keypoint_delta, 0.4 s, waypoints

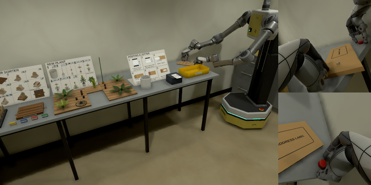R 546 753 2247, 0 100 -3, -99 1 12, 24, tips 14 23 135, 16 78 136, 7 47 80, -11 43 72. L 624 749 2046, -45 82 36, 83 53 -18, 0, tips 23 -48 87, 18 -55 135, 7 -47 80, -11 -43 71. Base. Camera 1530, -2 47 88, 100 5 0

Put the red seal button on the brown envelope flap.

R500502500488499502513499499t502510500i500492500m500500500r500499499 L500501500499499500499499500t500500501i498495500m500500501r500500500 B500500500
